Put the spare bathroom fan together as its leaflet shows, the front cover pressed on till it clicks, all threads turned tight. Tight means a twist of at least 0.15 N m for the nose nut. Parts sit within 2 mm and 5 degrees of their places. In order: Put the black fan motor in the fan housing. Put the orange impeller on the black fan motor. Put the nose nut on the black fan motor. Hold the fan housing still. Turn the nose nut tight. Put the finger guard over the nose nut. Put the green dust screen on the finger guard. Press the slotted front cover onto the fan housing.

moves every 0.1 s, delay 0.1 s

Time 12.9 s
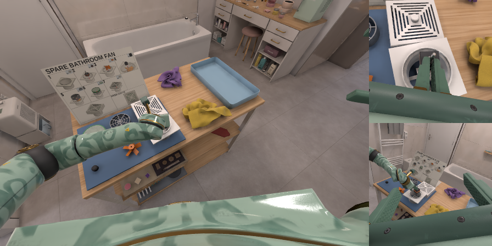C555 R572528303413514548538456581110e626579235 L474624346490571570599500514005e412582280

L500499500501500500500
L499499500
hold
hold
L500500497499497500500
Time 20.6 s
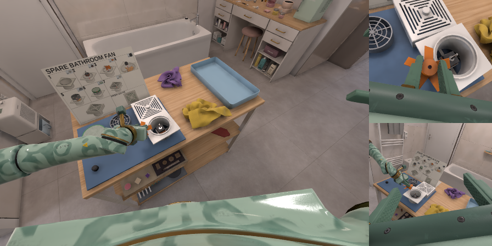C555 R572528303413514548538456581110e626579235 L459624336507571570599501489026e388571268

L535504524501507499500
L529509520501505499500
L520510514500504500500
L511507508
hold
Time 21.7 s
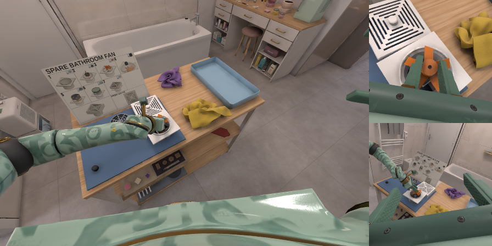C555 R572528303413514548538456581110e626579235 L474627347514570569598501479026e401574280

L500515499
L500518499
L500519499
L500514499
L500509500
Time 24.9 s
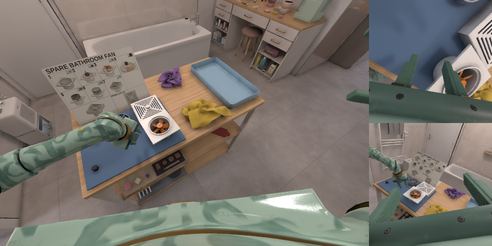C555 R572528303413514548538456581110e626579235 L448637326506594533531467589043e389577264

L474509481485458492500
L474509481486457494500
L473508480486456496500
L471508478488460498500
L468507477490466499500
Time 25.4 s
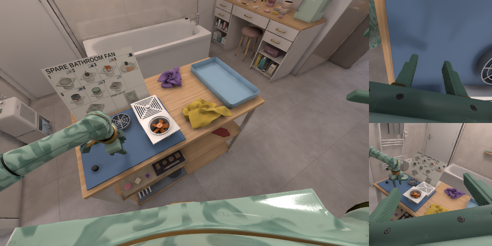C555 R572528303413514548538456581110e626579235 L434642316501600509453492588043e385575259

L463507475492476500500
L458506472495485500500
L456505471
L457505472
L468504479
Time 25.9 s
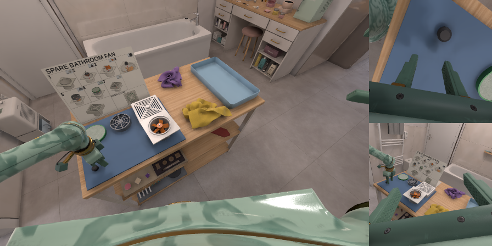C555 R572528303413514548538456581110e627579235 L413645302500600500428500570043e376568246

L478503487
L489501494
hold
hold
hold
L500503500
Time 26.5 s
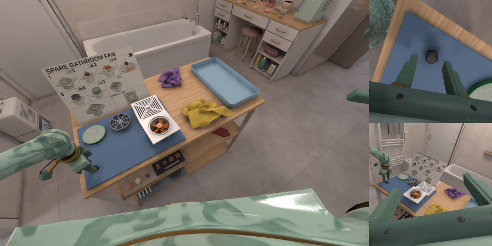C555 R572528303413514548538456581110e626579235 L405646297500600500428500570043e371563239

L499507500500499500500
L499512500
L499515501
L499512500
L500507500
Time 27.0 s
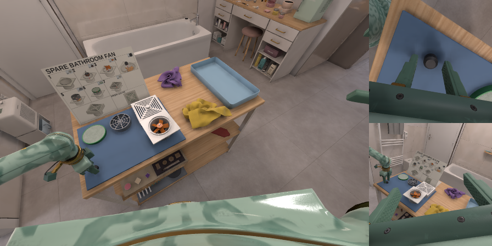C555 R572528303413514548538456581110e627579235 L404652297500600499428500569043e373565240

L500503500
hold
hold
R497506502499500500460 L500500500500500500460
R493515506498500499460 L501499500500500500460
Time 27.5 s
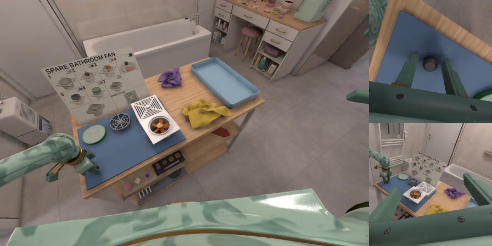C555 R572528303413514548538456581107e626579235 L404653297500600500428500569043e373566240

R487526511496499498460 L504495502500499500471
R483535517494499497460 L508490505500497500500
R482541522492500497460 L519485513500494500500
R482544525492500497470 L530481520500490500500
R481544525492500496500 L538479526500488500500
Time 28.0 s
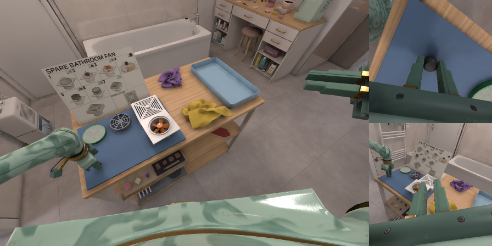C555 R564545311413522545535462586000e626580233 L410648301499600500424500565023e374567242

R477543524493500496500 L543478529500486500500
R473542519493500496500 L544478531500485500500
R469541514493500496500 L544478531500485500500
R466541510493500496500 L544478530500486500500
R464541507493500496500 L546479530500485500500
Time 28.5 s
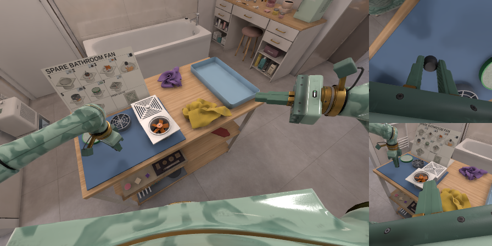C555 R550567321415533540532472590000e628578239 L432637317499600499410500543023e384573260

R465541502493501496500 L546481531500485499500
R465540498493501497500e489514515 L545486531501485499500
R464541495493500497500e483520513 L546492531501485500500
R464541494493500496500e480522512 L547499531501486500500
R466542496493501496500e477523512 L546502531501486500500
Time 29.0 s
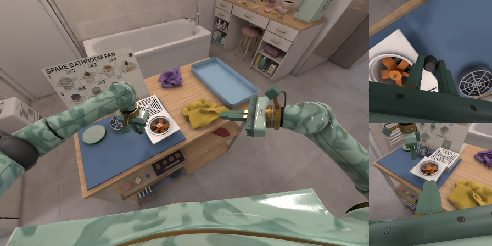C555 R531589321417543536530481593000e624583248 L457630333499600499401499516023e403573281

R468543501493501496500e474525513 L542504528501487499500
R469544505492501496500e471524515 L532504521500490500500
R469544508492501495500e469522516 L520503514500494500500
R469544510493501495500e467520516 L509502507501497500500
R469544510493501496500e466518515
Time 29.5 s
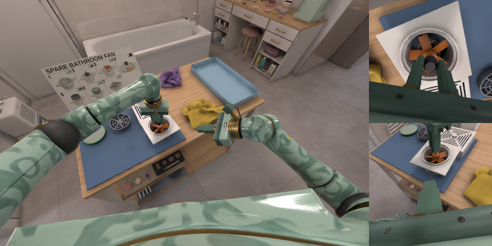C555 R516610323420552531531490595000e609595255 L473631344499600499400499499023e424572292

R471541509493501496500e467515514 L500500499
R474538509493501496500e469512513
R480529507495501497500e476509510
R487519504497501498500e484505506
R494509502e492502503
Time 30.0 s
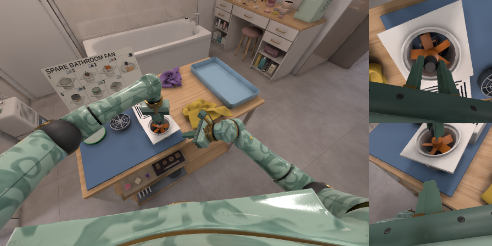C555 R501631328425561525532500595000e593603261 L474632345499600500400499498023e425572292

R499502501500500499500e497501501
hold
hold
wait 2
R498502501 L499502500500500499500
R496505503 L498505500501500499500
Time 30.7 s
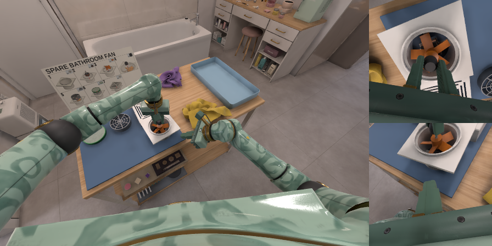C555 R500632329425562525532500595000e591603262 L474632345499600500400499498023e425573292

R492508506 L498508500
R489511508 L499509500
R489512510 L500508500
R490511510 L500506500
R491507509
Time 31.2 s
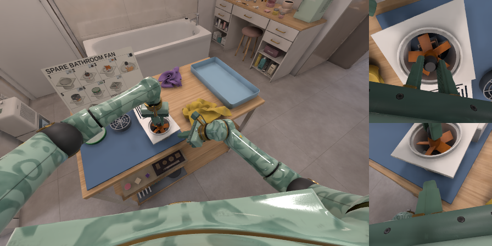C555 R496637332425562525532500595000e586604265 L474635345500600500400500498023e425574291

R493504506
R496501505
R498500503
R498500502
hold
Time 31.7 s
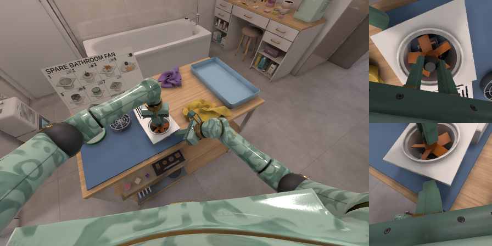C555 R493639336425562525532500595000e582605268 L473636345500600500400500498023e425574291

hold
L500501499500522499500
L500502499500545500500
L500502499500555500500
L500502499500556500500
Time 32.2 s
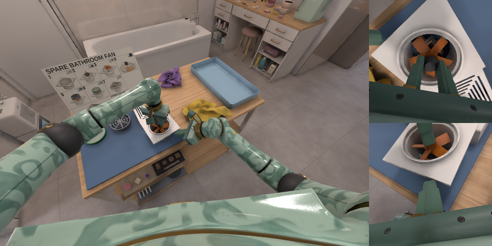C555 R493639336426562525532500595000e582605268 L473636345500600501408499539023e425575291

L500501499499556500500
L500502499499557500500
L500502499499557500500
L500501499499556500500
L500501499499556500500
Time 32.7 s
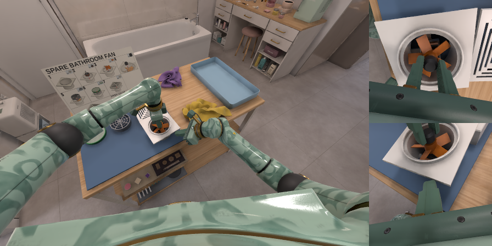C555 R493639336426562525532500595000e582605268 L473636346500600501484499599023e425574291

L500501499499557500500
L500502499499556500500
L500502499499556500500
L500502498500556500500
L500502498500556500500
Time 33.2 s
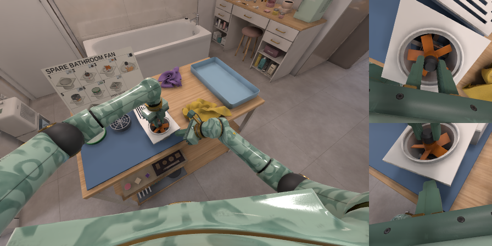C555 R493639336426562525532500595000e582605268 L473636346500600501576500565023e425574291

L500502498499556500500
L500502499499557501500
L500502499499556501500
L500502498499556500500
L499502498500556500500
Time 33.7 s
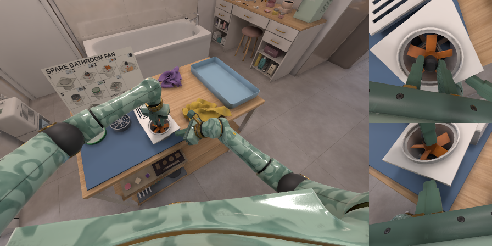C555 R493639336426562525532500595000e582605268 L474636346500600501595501470023e425574291

L499502498500553500500
L499502499499534501500
L499502499499513501500
hold
L499502499500501500500
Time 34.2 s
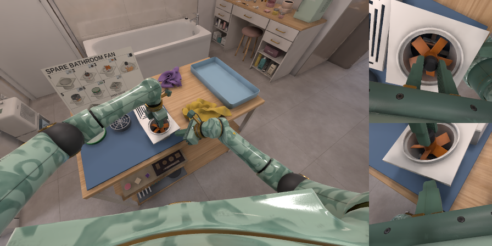C555 R493639336425562525532500595000e582605268 L474636346500600501562501421023e425574291

hold
hold
L499502499500500500510
hold
hold
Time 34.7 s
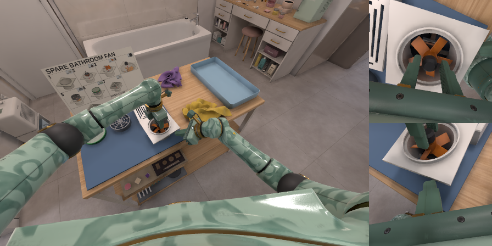C555 R493639336425562525532500595000e582605268 L474637345500600501561501421033e425575291

hold
L500499500500496500500
L500499500500476500500
R499500499499500500500 L500499500500454500500
L500499500500444500500
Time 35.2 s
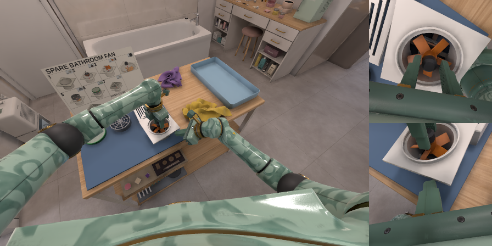C555 R493639336426562525532500595000e582605268 L474636345500600501578501437033e425575291

L499500500500443500500
L499500499500441500500
L499500499500441500500
L500499500500441500500
L500500500500442500500
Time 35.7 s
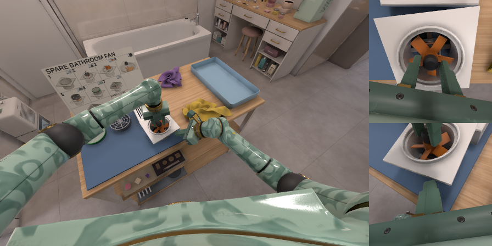C555 R493640336426562525532500595000e582605268 L473636345500600500592500538033e426575291

L500500499500442500500
L500500499500442500500
L499499500500442500500
L500499500500441500500
L500499499500441500500e498497501
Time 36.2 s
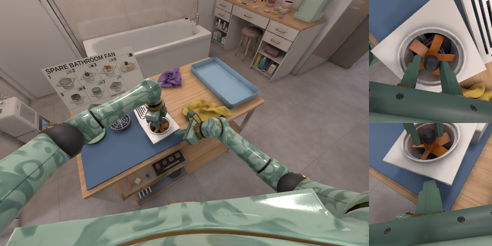C555 R493640336426562525532500595000e582605268 L473636345500600500511500599033e426575291

L500500499500441500500
L499500500500442500500
L500500499500442499500
L501499499500442499500
L500499499500441500500
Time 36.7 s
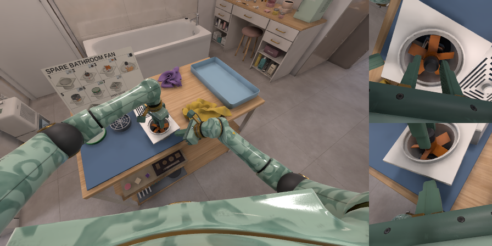C555 R493640336426562525532500595000e582605268 L473637345501600500418500558033e425574291

L500500500500441500500
L500500500500442500500
L501500500500442500500
L501499499500441500500
L500499499500441500500
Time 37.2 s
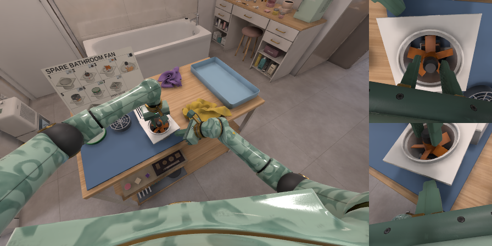C555 R493640336426562525532500595000e582605268 L474637345500600501410500456033e425575291

L499500500500445500500
L500500500500466500500
L500500500500487500500
R500499500
hold
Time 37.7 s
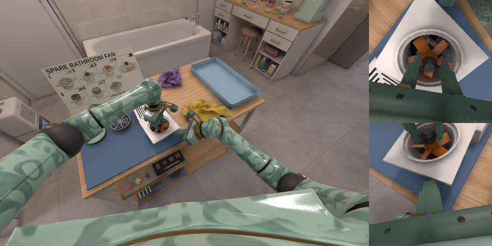C555 R493640336426562525532500595000e582605268 L474637345500600500454500411033e425575291

L500499499500500500466
hold
hold
hold
L500500499500504500500
L500500499500524500500
